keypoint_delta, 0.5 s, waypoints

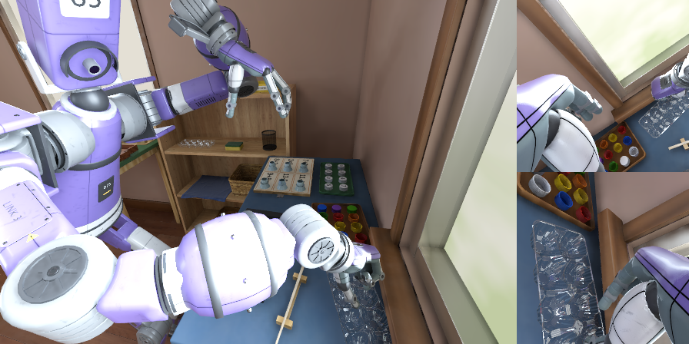R 165 426 286, 24 94 -25, 72 0 69, 20, tips 15 22 124, 16 71 126, 6 43 74, -10 40 66. L -14 112 485, 0 100 0, -97 0 26, 96, tips 15 12 123, 21 -106 124, 4 -106 125, -13 -107 122. Base. Camera 492, -4 46 89, 100 8 0

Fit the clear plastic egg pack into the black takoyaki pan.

R498540501501500503494501497t500500500i500499500m500500500r500500500
